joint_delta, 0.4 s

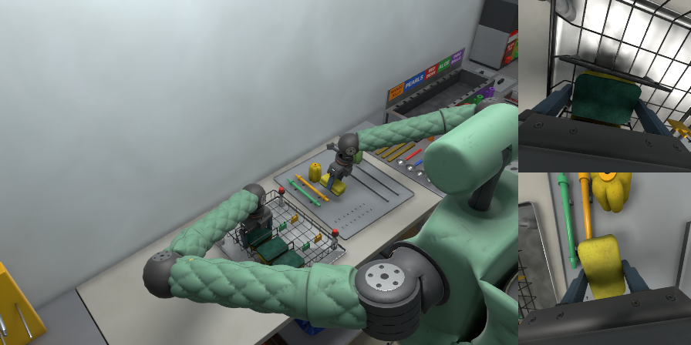R joints 70 58 -91 106 73 -61 43, 744 -293 878, 16 18 -97, 15 -98 -16, 58. L joints 78 37 -102 101 76 -73 72, 736 111 865, -1 0 -100, 8 -100 0, 110. Torso joints 786. Base. Camera -216 740 2171, 62 -43 -66, -61 -79 -6

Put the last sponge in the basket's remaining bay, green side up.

R457539543545588756225499 L500500500498501500498500 B500500500
